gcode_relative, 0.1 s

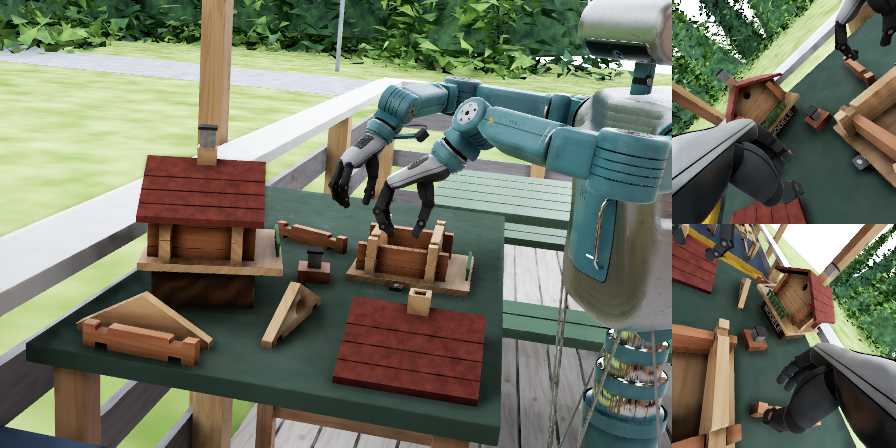R 604 -119 121, -1 -1 -100, 87 50 -1, 38, tips 15 20 125, 21 73 126, 4 73 125. L 550 171 145, 1 0 -100, -98 20 -1, 28, tips 16 -25 125, 21 -68 125, 5 -68 125. Base. Camera 782 1443 497, -9 -96 -27, -99 7 8

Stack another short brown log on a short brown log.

T1 G91 G1 X13.4 Y-8.6 Z-3.8 A0.1 B-0.1 C3.8 S38.0
